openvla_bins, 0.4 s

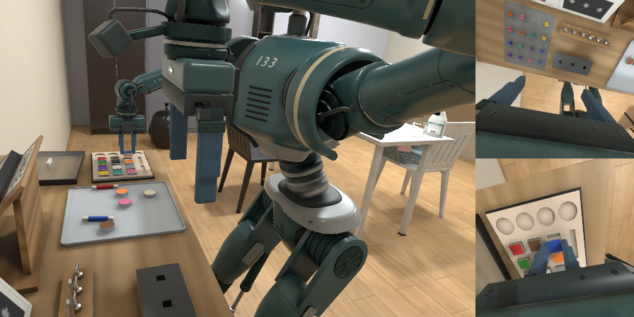R -381 -29 1169, -9 94 34, 92 -5 39, 27. L -54 10 382, -9 93 34, -37 -35 86, 110. Base. Camera 455, 9 -93 -34

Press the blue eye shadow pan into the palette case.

127 136 131 128 130 129 41 128 128 128 128 128 128 255 128 128 128
